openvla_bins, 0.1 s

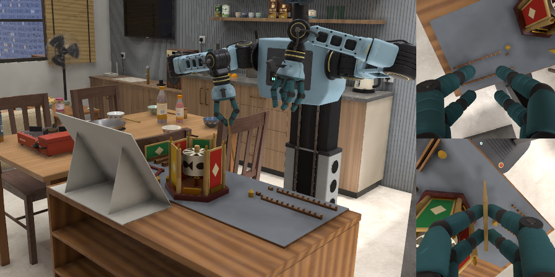R 71 -61 1653, 17 97 19, 99 -16 -5, 0, tips 18 -7 130, 19 7 131, -19 7 131, -19 -7 130. L 231 -101 1407, -17 97 17, -45 -23 86, 24, tips 19 20 131, 19 -20 131, -19 -20 131, -19 20 131. Base. Camera 590, 2 -97 -25

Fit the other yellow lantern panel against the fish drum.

130 135 119 128 115 131 0 128 128 128 128 128 128 128 128 128 128 128 128 128 128 128 128 128 128 54 128 128 128 128 128 128 128 128 128 128 128 128 128 128 128
